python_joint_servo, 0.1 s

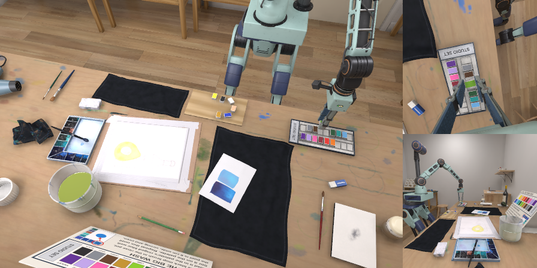R joints -50 43 -24 98 23 44 102, 462 282 73, -1 0 -100, -100 -7 1, 29. Torso joints 327. Base. Camera 1176 5 936, -52 -16 -84, -26 97 -2
arm.servo_j([-0.878, 0.752, -0.410, 1.709, 0.402, 0.772, 1.778])
arm.gripper.move(0.029)
torso.move(0.327)
base.move(0.000, 0.000, 0.000)

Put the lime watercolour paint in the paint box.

arm.servo_j([-0.902, 0.803, -0.407, 1.655, 0.429, 0.775, 1.853])
arm.gripper.move(0.019)
